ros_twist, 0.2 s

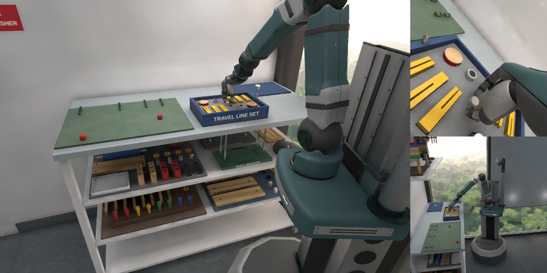R 285 -433 56, -1 -3 -100, 46 -89 2, 14, tips 15 27 124, 16 67 125, 7 44 67. Base. Camera 359 610 460, 2 -87 -49, -100 -3 1

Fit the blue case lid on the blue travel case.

twist: {linear: {x: -0.004, y: -0.002, z: 0.005}, angular: {x: 0.00, y: 0.00, z: 0.00}}
gripper: {position: 0.015}
thumb: {thumb_x: 0.000, thumb_y: 0.000, thumb_z: 0.000}
index: {index_x: -0.005, index_y: -0.006, index_z: 0.000}
middle: {middle_x: -0.005, middle_y: 0.000, middle_z: 0.020}
cmd_vel: {linear: {x: 0.000, y: 0.000}, angular: {z: 0.00}}
